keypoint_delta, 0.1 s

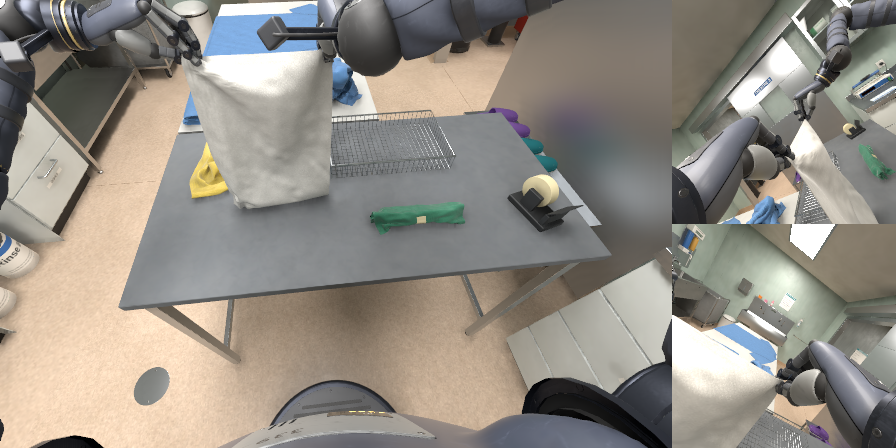R -17 220 519, -16 81 56, -9 -58 81, 0, tips 13 42 124, 22 51 126, 2 48 125, -13 47 121, -28 49 109. L -238 220 494, 68 71 19, -68 71 -19, 0, tips 12 -45 124, 22 -49 125, 3 -52 126, -13 -47 122, -27 -49 110. Base. Head -6 54. Camera 1441, 0 81 58, 100 0 0

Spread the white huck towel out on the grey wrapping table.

R501513483502502495502503496t506531484i497480490m503491495r500501500l500501500 L501516484499502495505495497t507470484i496518492m502511495r500499500l500500500 B500500500 E499500
